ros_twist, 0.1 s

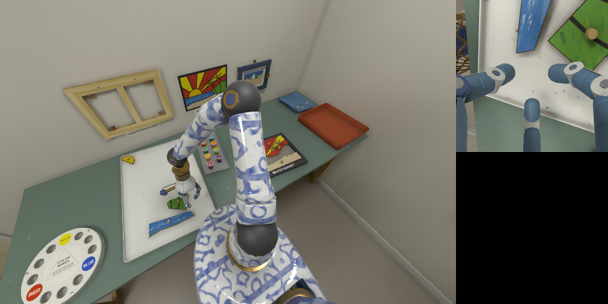R 347 128 94, -25 10 -96, 89 -37 -26, 39, tips 0 -28 147, 24 14 146, -24 14 146. Base. Head -29 51. Camera 7 114 800, 55 -31 -78, -48 -87 0

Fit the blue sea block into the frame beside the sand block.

twist: {linear: {x: -0.027, y: 0.189, z: -0.001}, angular: {x: 0.02, y: 0.08, z: 0.74}}
gripper: {position: 0.040}
thumb: {thumb_x: 0.000, thumb_y: 0.000, thumb_z: 0.000}
index: {index_x: 0.000, index_y: 0.000, index_z: 0.000}
middle: {middle_x: 0.000, middle_y: 0.000, middle_z: 0.000}
cmd_vel: {linear: {x: 0.000, y: 0.000}, angular: {z: 0.00}}
head: {pan: 0.00, tilt: 0.00}
